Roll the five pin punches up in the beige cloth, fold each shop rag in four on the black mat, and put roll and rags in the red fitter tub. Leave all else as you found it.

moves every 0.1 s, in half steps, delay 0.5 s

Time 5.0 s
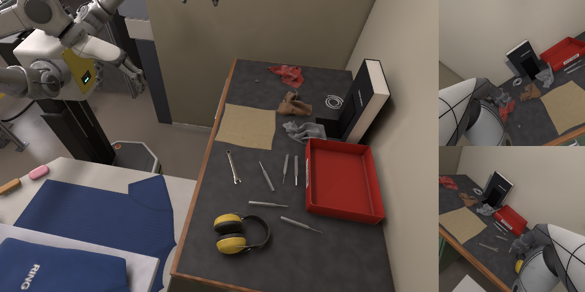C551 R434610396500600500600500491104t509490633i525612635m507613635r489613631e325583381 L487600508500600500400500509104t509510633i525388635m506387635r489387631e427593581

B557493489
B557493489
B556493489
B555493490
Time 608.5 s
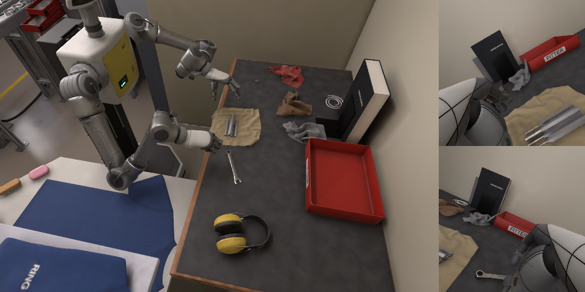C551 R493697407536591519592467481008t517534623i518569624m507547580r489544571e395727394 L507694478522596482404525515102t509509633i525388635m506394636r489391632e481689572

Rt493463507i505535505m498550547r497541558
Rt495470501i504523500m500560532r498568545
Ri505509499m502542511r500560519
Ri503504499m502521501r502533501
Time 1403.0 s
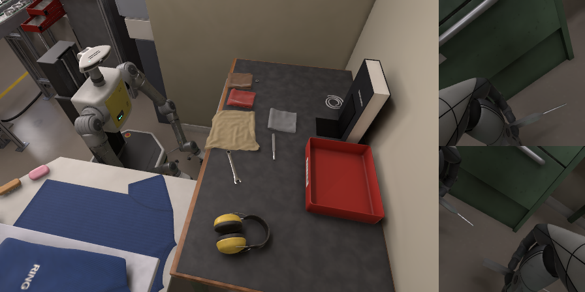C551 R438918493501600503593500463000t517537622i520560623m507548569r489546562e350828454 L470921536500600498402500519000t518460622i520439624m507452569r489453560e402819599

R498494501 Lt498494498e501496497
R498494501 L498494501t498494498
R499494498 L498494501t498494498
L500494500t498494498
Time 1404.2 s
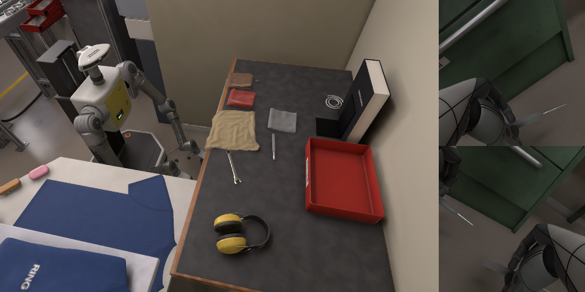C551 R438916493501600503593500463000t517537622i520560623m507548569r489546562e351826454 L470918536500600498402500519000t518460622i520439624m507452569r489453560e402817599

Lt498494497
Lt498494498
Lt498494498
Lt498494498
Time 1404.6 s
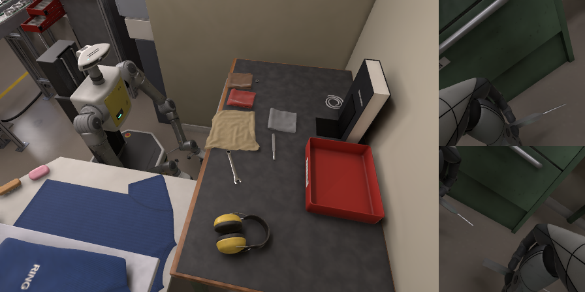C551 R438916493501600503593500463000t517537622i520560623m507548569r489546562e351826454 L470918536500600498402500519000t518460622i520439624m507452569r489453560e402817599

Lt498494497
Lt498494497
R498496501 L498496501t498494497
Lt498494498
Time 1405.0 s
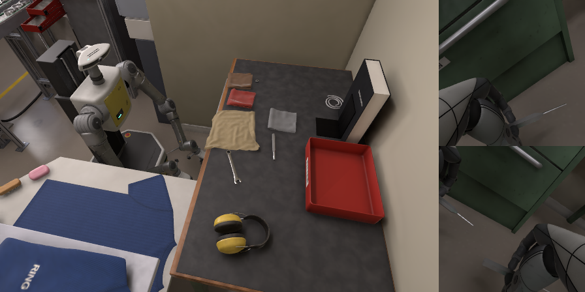C551 R438916493501600503593500463000t517537622i520560623m507548569r489546562e351826454 L470918536500600498402500519000t518460622i520439624m507452569r489453560e402817599

R500496500 L500496500t499494498
Lt499494498
L500496500t499494497
R500496500 Lt499494497
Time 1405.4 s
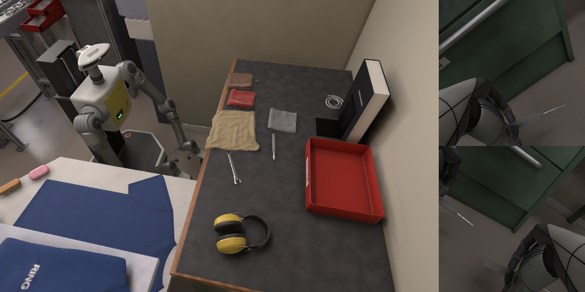C551 R438916493501600503593500463000t517537622i520560623m507548569r489546562e350826454 L470918536500600498402500519000t518460622i520439624m507452569r489453560e402817599

L500496500t499494497
R500496500e502494504 L500496500t499494498e498496495
R500496500e502494504 L500494500t499494498e497494493
Lt499494498
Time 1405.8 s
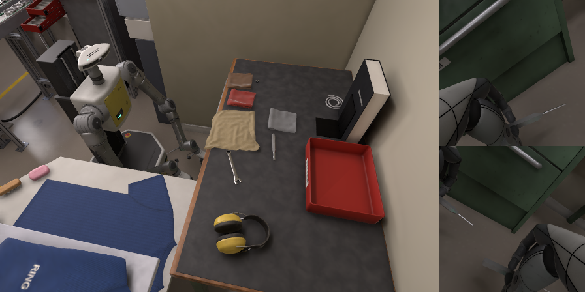C551 R438916493501600503593500463000t517537622i520560623m507548569r489546562e350826454 L470918536500600498402500519000t518460622i520439624m507452569r489453560e402817599

R498496501 L498496501t499494498
R498494501 Lt499494498
R500494500 L500494500t499494497
L500494500t499494497
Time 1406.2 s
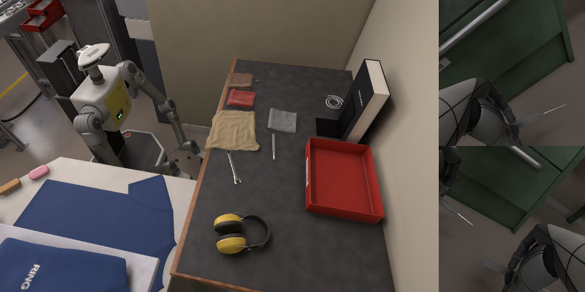C551 R438915493501600503593500463000t517537622i520560623m507548569r489546562e351825454 L470917536500600498402500519000t518460622i520439624m507452569r489453560e402816599

R500494500e503494501 Lt499494497e500494496
Re503492501 L498496501t499494498
R500494500 L500494500t499494498
L500494500t499494498
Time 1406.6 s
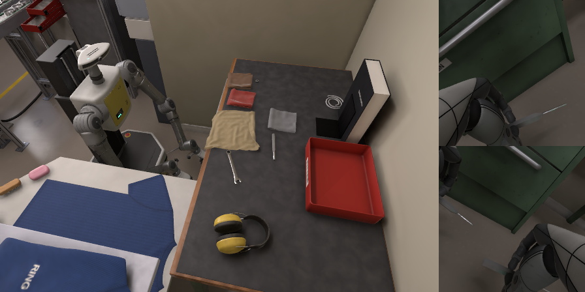C551 R438915493501600503593500463000t517537622i520560623m507548569r489546562e350825454 L470917536500600498402500519000t518460622i520439624m507452569r489453560e402816599

R500494500 L500492500t499494497
Re501494502 Lt499494497e500494496
R498494501 L498494501t499494497
R500494500 Lt499494498
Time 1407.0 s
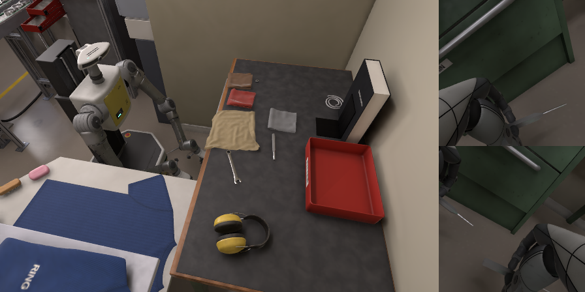C551 R438914493501600503593500463000t517537622i520560623m507548569r489546562e351824454 L470917536500600498402500519000t518460622i520439624m507452569r489453560e402815599

R500494500 L500494500t499494498
R500492500e501494502 L500492500t499494498e500494496
Re501492502 L500492500t499494498e499492494
R500494500 L500494500t499494497e499494494
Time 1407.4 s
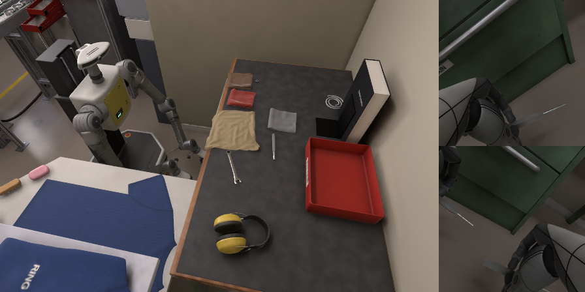C551 R438913493501600503593500463000t517537622i520560623m507548569r489546562e351823454 L470916536500600498402500519000t518460622i520439624m507452569r489453560e402814599

R500494500 L500494500t499494497e500496496
R500492500 L500492500t499494497e501496497
R498492501 L498492501t499494498e499496498
L498492501t499494498e499496498
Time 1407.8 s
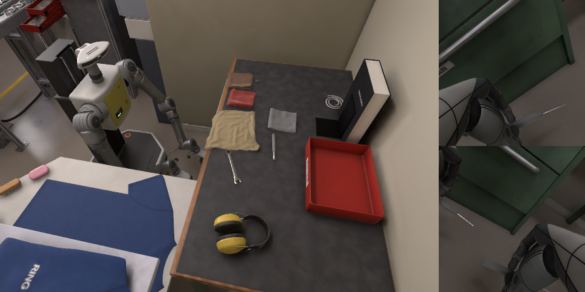C551 R438912493501600503593500463000t517537622i520560623m507548569r489546562e351822454 L470915536500600498402500519000t518460622i520439624m507452569r489453560e402813599

R500494500 L500492500t499494498e501494497
R500492500 L500492500t499494498e501494497
R500492500 L500492500t499494497e501494497
R499492498 L498492501t499494497e501496497
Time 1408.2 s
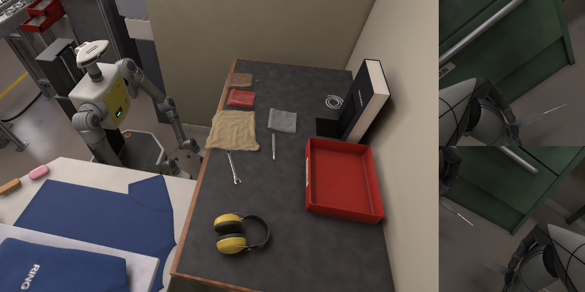C551 R438912493501600503593500463000t517537622i520560623m507548569r489546562e351821454 L470914536500600498402500519000t518460622i520439624m507452569r489453560e402812599

R500492500 L500492500t499494497e501496497
R500492500 L500492500t499494498e501494497
R498492501 L500492500t499494498e501494497
R500492500 L498492501t499494498e501494497
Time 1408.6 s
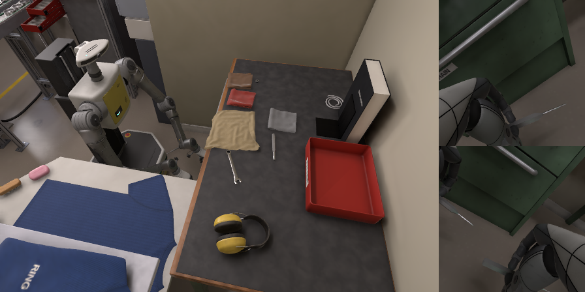C551 R438910493501600503593500463000t517537622i520560623m507548569r489546562e351820454 L470913536500600498402500519000t518460622i520439624m507452569r489453560e402811599

R500492500 L498492501t499494498e499494498
R500490500 L500490500t499494497e501494497
R498490501 L500490500t499494497e501494497
R498492501 L500490500t499494497e501494497
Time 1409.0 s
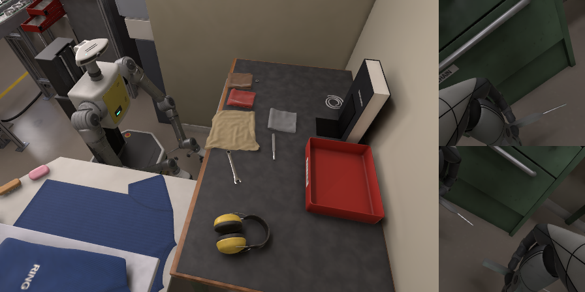C551 R438909493501600503593500463000t517537622i520560623m507548569r489546562e351819454 L470911536500600498402500519000t518460622i520439624m507452569r489453560e402810599

R500492500 L500492500t499494498e501494497
R500492500 L500492500t499494498e501494497
R500490500 L498490501t499494498e499494498
R500490500 L498490501t499494497e499492498
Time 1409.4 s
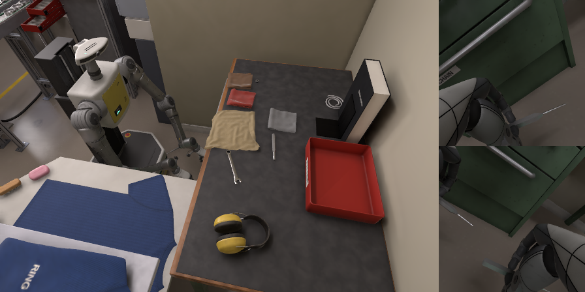C551 R438908493501600503593500463000t517537622i520560623m507548569r489546562e351817454 L470910536500600498402500519000t518460622i520439624m507452569r489453560e402808599

R500490500 L500490500t499494497e500492496
R500490500 L499490498t499494497e500494496
R500490500 L500490500t499494498e501494497
R500490500 L498490501t499494498e501492497
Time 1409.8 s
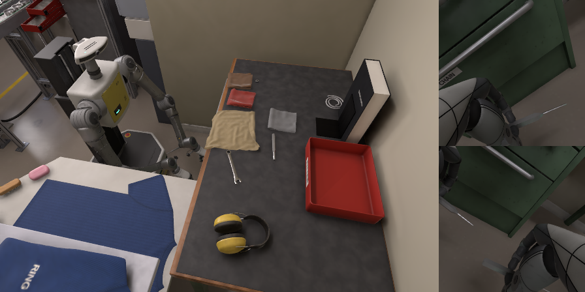C551 R438907493501600503593500463000t517537622i520560623m507548569r489546562e351816454 L470909536500600498402500519000t518460622i520439624m507452569r489453560e402807599

R498490501 L500490500t499494498e501492497
R498490501 L500490500t499494498e501492497
R499492498 L500490500t499494497e501492497
R500490500 L498488501t499494497e499492498
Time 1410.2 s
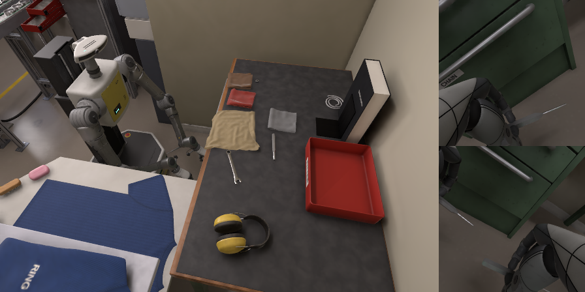C551 R438905493501600503593500463000t517537622i520560623m507548569r489546562e351814454 L470907536500600498402500519000t518460622i520439624m507452569r489453560e402805599

R500490500 L498488501t499494497e499492498
R500490500 L500490500t499494498e501492497
R500490500 L500490500t499494498e501492497
R498488501 L500490500t499494498e501492497
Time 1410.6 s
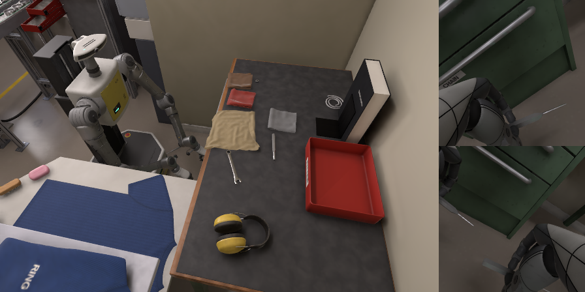C551 R438903493501600503593500463000t517537622i520560623m507548569r489546562e351813454 L470906536500600498402500519000t518460622i520439624m507452569r489453560e402804599

R498488501 L500488500t499494498e501492497
R500490500 L500488500t499494497e501492497
R500490500 L498490501t499494497e501492497
R500490500 L498490501t499494497e501492497
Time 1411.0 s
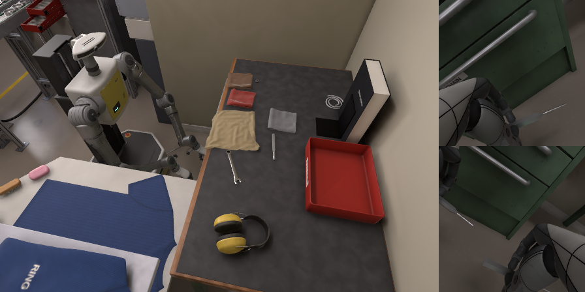C551 R438902493501600503593500463000t517537622i520560623m507548569r489546562e351811454 L470904536500600498402500519000t518460622i520439624m507452569r489453560e402802599

R500488500 L500488500t499494498e501492497
R500488500 L500488500t499494498e501492497
R497488499 L498488501t499494498e501490497
R498490501 L498488501t499494498e501490497
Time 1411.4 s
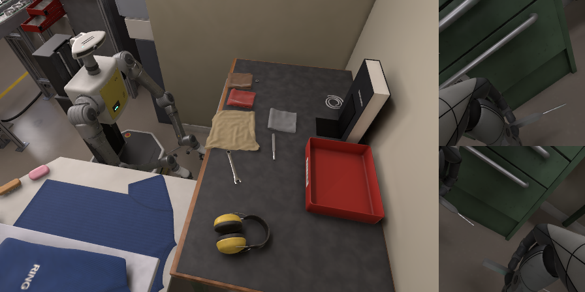C551 R438900493501600503593500463000t517537622i520560623m507548569r489546562e351809454 L470902536500600498402500519000t518460622i520439624m507452569r489453560e402800599

R500488500 L500488500t499494497e500492496
R500488500 L500488500t499494497e500492496
R500488500 L500488500t499494497e501490497
R500488500 L498488501t499494498e501490497
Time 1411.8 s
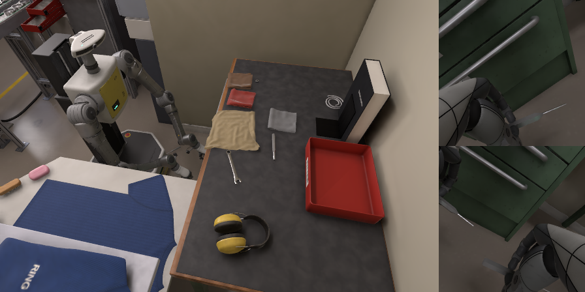C551 R438898493501600503593500463000t517537622i520560623m507548569r489546562e350807454 L470900536500600498402500519000t518460622i520439624m507452569r489453560e402798599

R500488500 L498488501t499494498e501492497
R500488500 L500488500t499494498e501492497
R498488501 L500488500t499494497e501492497
R498488501 L500488500t499494497e501490497
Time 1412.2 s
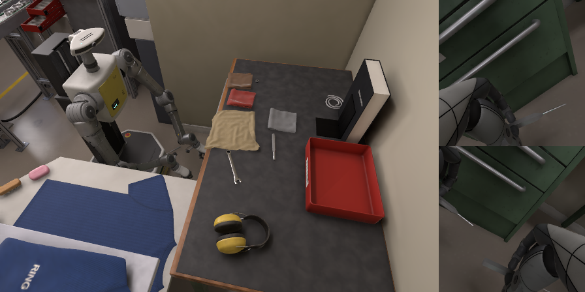C551 R438896493501600503593500463000t517537622i520560623m507548569r489546562e351805454 L470898536500600498402500519000t518460622i520439624m507452569r489453560e402796599

R500488500 L498488501t499494497e501490497
R500488500 L500486500t499494498e501490497
R500488500 L500486500t499494498e501490497
R498488501 L498488501t499494498e501490497
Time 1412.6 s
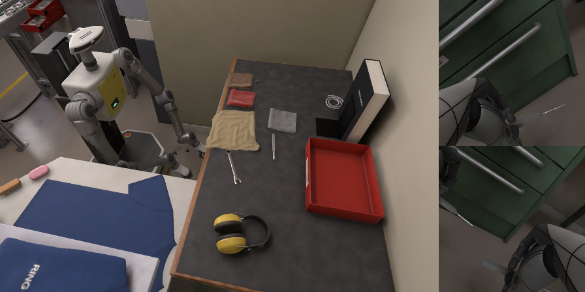C551 R438894493501600503593500463000t517537622i520560623m507548569r489546562e351803454 L470896536500600498402500519000t518460622i520439624m507452569r489453560e402794599

R498488501 L498488501t499494498e500490496
R500488500 L500488500t499494497e500490496
R500488500 L499486498t499494497e501490497
R500488500 L500486500t499494497e501490497
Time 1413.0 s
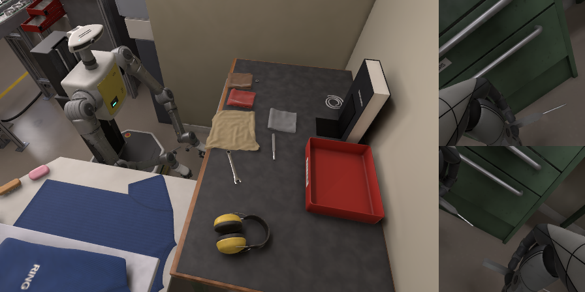C551 R438891493501600503593500463000t517537622i520560623m507548569r489546562e351801454 L470894536500600498402500519000t518460622i520439624m507452569r489453560e402792599

R499486498 L500486500t499494498e501490497
R500486500 L498488501t499494498e501490497
R498488501 L498488501t499494498e501490497
R498488501 L500486500t499494498e501490497
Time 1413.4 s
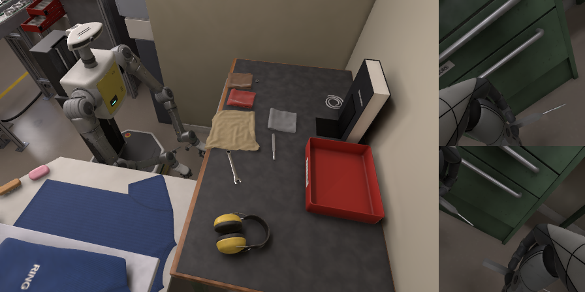C551 R438889493501600503593500463000t517537622i520560623m507548569r489546562e351799454 L470892536500600498402500519000t518460622i520439624m507452569r489453560e402790599

R498488501 L500486500t499494497e501490497
R500486500 L498486501t499494497e501490497
R500486500 L498488501t500494497e500488496
R500486500 L500488500t499494498e500490496
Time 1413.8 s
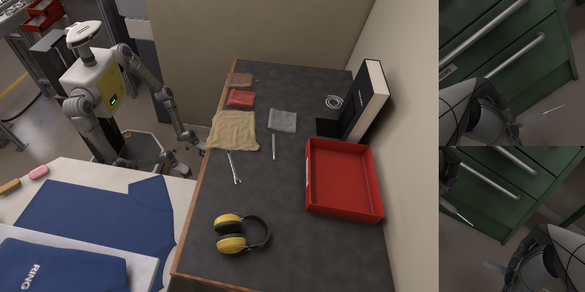C551 R438887493501600503593500463000t517537622i520560623m507548569r489546562e351796454 L470889536500600498402500519000t518460622i520439624m507452569r489453560e402787599

R500488500 L500486500t500494498e501490497
R500488500 L498486501t500494498e501490497
R500486500 L498486501t500494498e501488497
R498486501 L500486500t500494498e501490497
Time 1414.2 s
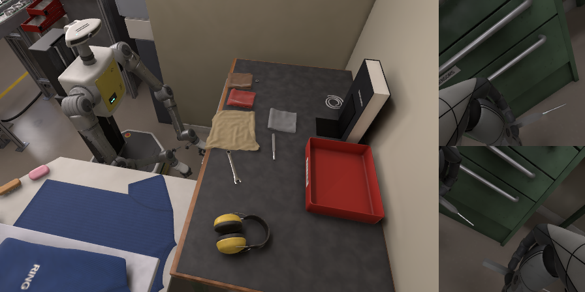C551 R438885493501600503593500463000t517537622i520560623m507548569r489546562e351794454 L470887536500600498402500519000t518460622i520439624m507452569r489453560e402785599

R497486499 L500486500t500494497e501490497
R499488498 L498486501t500494497e501490497
R500486500 L498486501t500494497e501488497
R501486502 L500486500t500494498e500488496
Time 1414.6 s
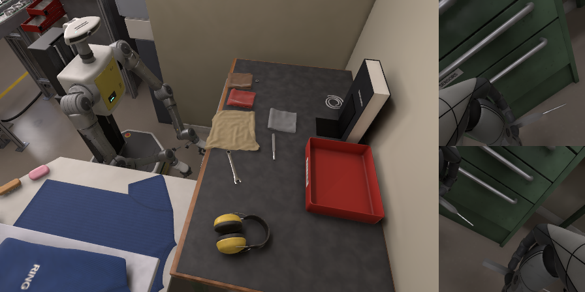C551 R438882493501600503593500463000t517537622i520560623m507548569r489546562e351791454 L470884536500600498402500519000t518460622i520439624m507452569r489453560e402783599

R498488501 L500486500t500494498e500490496
R498486501 L500486500t500494498e501490497
R498486501 L498488501t500494498e501490497
R500486500 L498486501t500494497e501488497
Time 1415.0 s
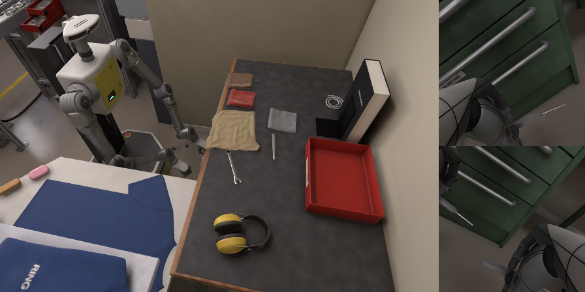C551 R438880493501600503593500463000t517537622i520560623m507548569r489546562e351789454 L470882536500600498402500519000t518460622i520439624m507452569r489453560e402780599

R500486500 L500486500t500494497e501488497
R500486500 L500486500t500494497i500505498e501488497
R499488498 L497486499t500494498e501488497
R500488500 L498486501t500494498e501488497
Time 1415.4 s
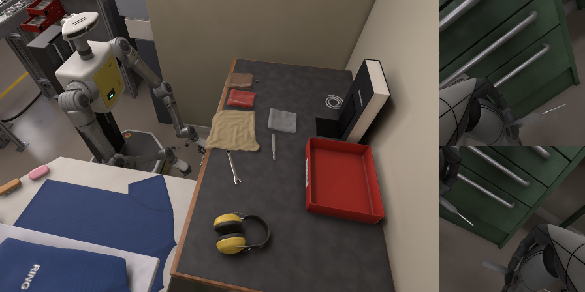C551 R438877493501600503593500463000t517537622i520560623m507548569r489546562e350787454 L470880536500600498402500519000t518460622i520439624m507452569r489453560e402778599

R498486501 L500486500t500494498e501490497
R498486501 L500486500t500494498e501490497
R500486500 L500486500t500494498e501488497
R500486500 L498486501t500494498e500488496
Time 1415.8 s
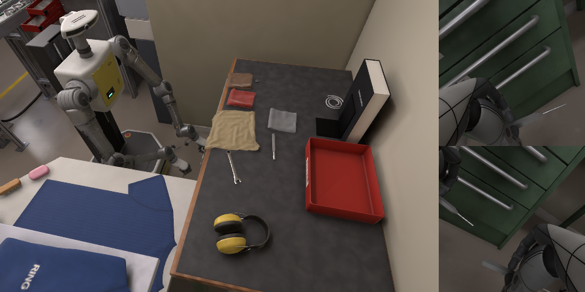C551 R438875493501600503593500463000t517537622i520560623m507548569r489546562e351784454 L470877536500600498402500519000t518460622i519439624m507452569r489453560e402775599

R500486500 L498486501t500494498e500488496
R498486501 L498486501t500495498e501490497
R498486501 L500486500t500495497e501490497
R499488498 L500486500t500494497e501490497
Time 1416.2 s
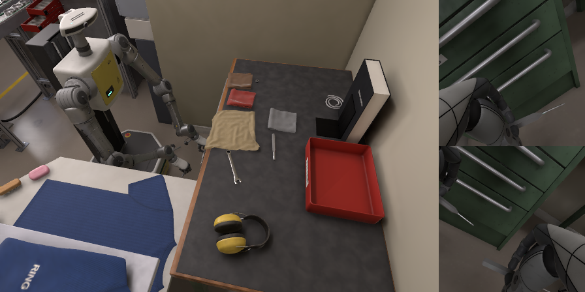C551 R438873493501600503593500463000t517537622i520560623m507548569r489546562e351782454 L470875536500600498402500519000t518460622i519439624m507452569r489453560e402773599

R500486500 L500486500t500494498e501488497
R500486500 L498486501t500494498e501488497
R498486501 L498486501t500494498e501488497
R498486501 L498486501t500494497e501490497
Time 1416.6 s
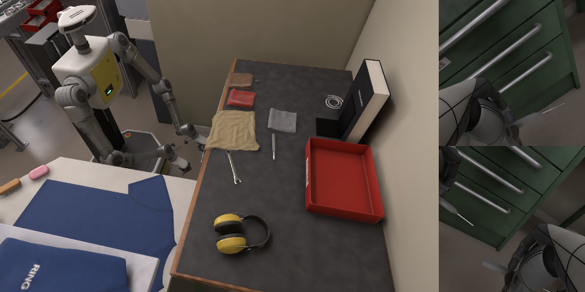C551 R438870493501600503593500463000t517537622i520560623m507548569r489546562e350779454 L470872536500600498402500519000t518460622i519439624m507452569r489453560e402770599

R498486501 L500486500t500494497e500488496
R500486500 L500486500t500494498e500488496
R500488500 L499486498t499494498e501488497
R500488500 L498486501t499494498e501490497
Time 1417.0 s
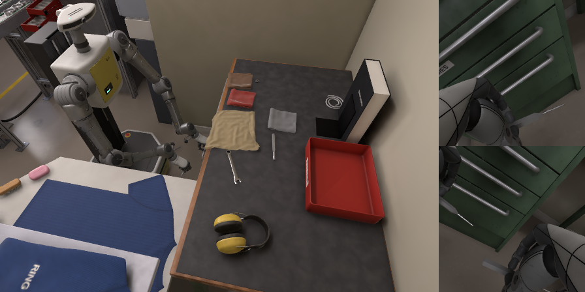C551 R438868493501600503593500463000t517537622i520560623m507548569r489546562e351777454 L470870536500600498402500519000t518460623i519439624m507452569r489453560e402768599

R500486500 L498486501t499494497e501488497
R498486501 L498486501t499494497e501488497
R498486501 L500486500t499494497e501490497
R498486501 L500486500t499494498e501490497
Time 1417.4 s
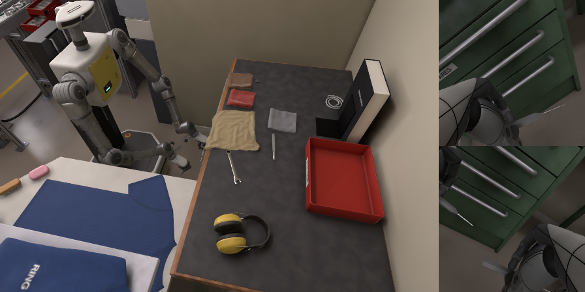C551 R438865493501600503593500463000t517537622i520560623m507548569r489546562e351774454 L470867536500600498402500519000t518460622i519439624m507452569r489453560e402765599

R499486498 L498486501t499494498e501488497
R499486498 L498486501t499494498e500488496
R500486500 L500486500t499494498e500488496
R500488500 L500486500t499494498e501490497
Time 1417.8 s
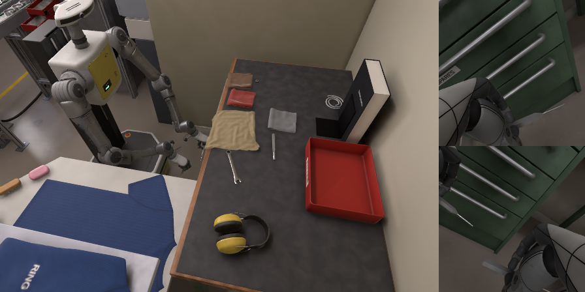C551 R438863493501600503593500463000t517537622i520560623m507548569r489546562e350772454 L470865536500600498402500519000t518460622i519439624m507452569r489453560e402763599

R498488501 L500486500t499494497e501490497
R498486501 L498486501t499494497e501488497
R498486501 L497486499t499494497e501488497
R500486500 L498486501t499494498e501490497
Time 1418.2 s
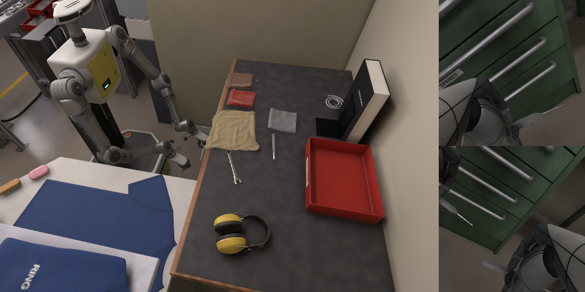C551 R438860493501600503593500463000t517537622i520560623m507548569r489546562e351769454 L470862536500600498402500519000t518460623i519439624m507452569r489453560e401761599

R500488500 L500488500t499494498e501490497
R500486500 L500488500t499494498e500488496
R498486501 L498486501t499494497e500488496
R498486501 L498486501t499494497e501488497
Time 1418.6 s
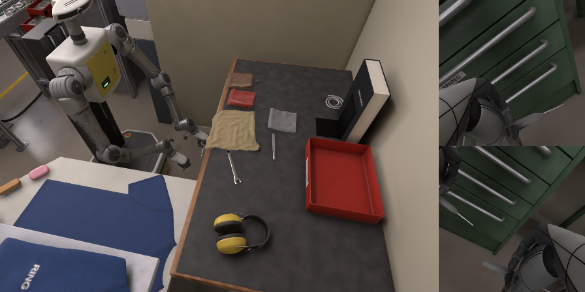C551 R438858493501600503593500463000t517537622i520560623m507548569r489546562e350767454 L470860536500600498402500519000t518460622i519439624m507452569r489453560e402758599

R498488501 L498486501t499494497e501490497
R500488500 L500486500t499494498e501490497
R500488500 L500486500t499494498e501490497
R500486500 L500488500t499494498e501490497
